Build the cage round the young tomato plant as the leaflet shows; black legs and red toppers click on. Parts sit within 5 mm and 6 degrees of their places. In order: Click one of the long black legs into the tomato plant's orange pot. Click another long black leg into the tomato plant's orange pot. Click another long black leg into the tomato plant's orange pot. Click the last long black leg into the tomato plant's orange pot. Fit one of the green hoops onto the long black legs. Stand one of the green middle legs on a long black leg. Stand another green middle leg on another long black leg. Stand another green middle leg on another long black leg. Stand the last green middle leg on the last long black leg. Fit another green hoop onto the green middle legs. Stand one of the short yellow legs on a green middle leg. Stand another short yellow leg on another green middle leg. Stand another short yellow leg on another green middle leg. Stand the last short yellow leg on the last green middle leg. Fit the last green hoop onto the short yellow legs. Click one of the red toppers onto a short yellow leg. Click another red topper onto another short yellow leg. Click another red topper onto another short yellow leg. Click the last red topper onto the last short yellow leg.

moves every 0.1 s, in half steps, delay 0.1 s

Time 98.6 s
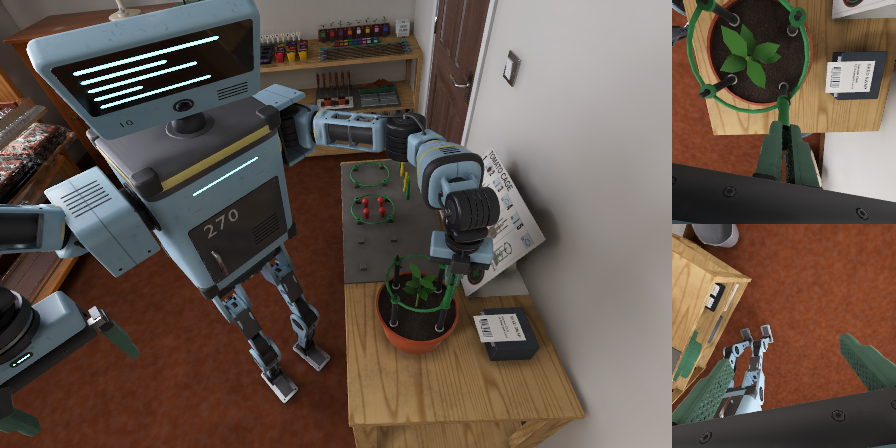C546 R414608287503600498430501428110e344565321 L549663357500600500597500475006e533618432

hold
L500502500
hold
hold
hold
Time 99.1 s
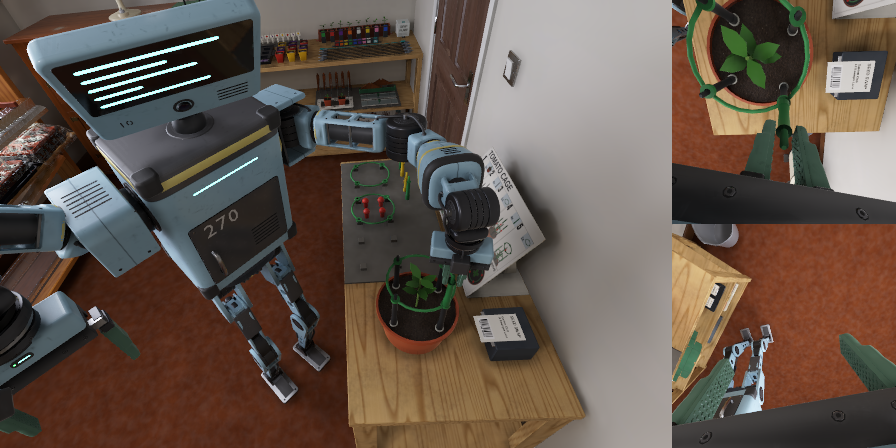C546 R414608287503600498430501428110e344565321 L549663357500600500597500475022e533618432

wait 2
L500498500
L500496500
L500480500
L500462502
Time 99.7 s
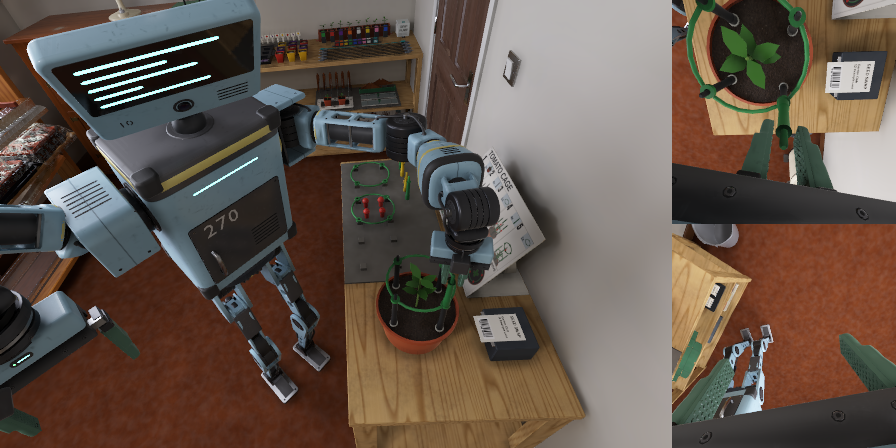C546 R414608287503600498430501428110e344565321 L549663357500600500597500475022e533618432

L500446522
L498444550
L499458580
L500482600500500500504
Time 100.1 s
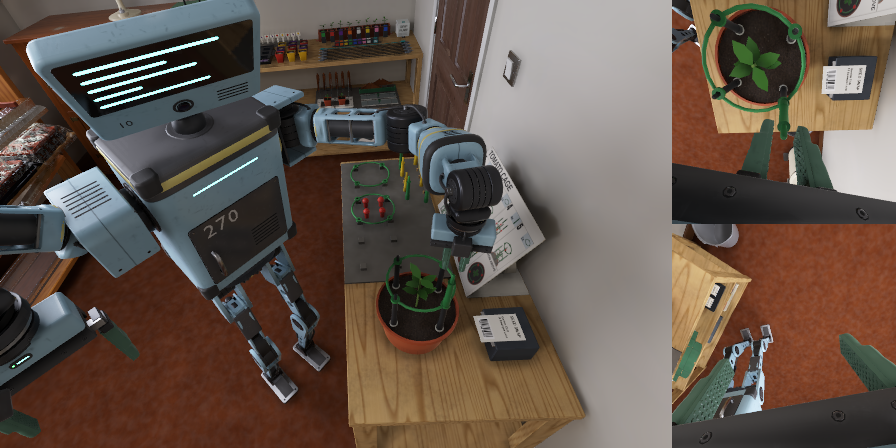C546 R414608287503600498430501428110e344565321 L549652362500600500597499475022e534613437

L501496608
L499502608
L497506608
L497508608
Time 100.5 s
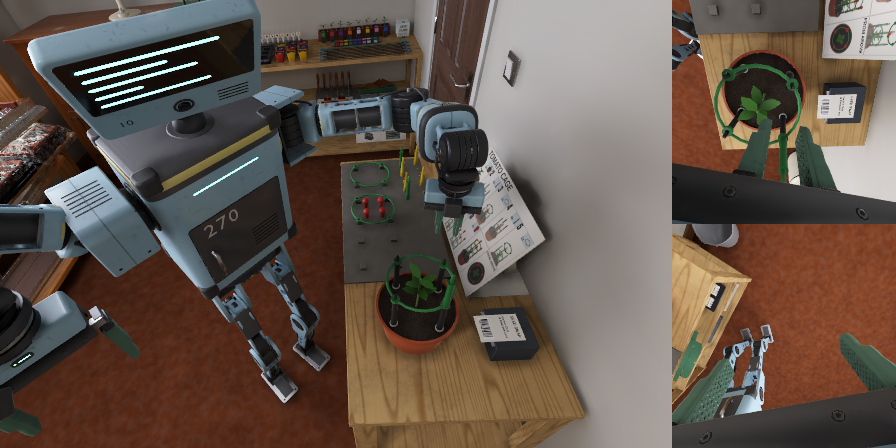C546 R414608287503600498430501428110e344565321 L550650388501600499597499475026e539615465

L499510608
L499514608
L499516606502500502500
L500518604
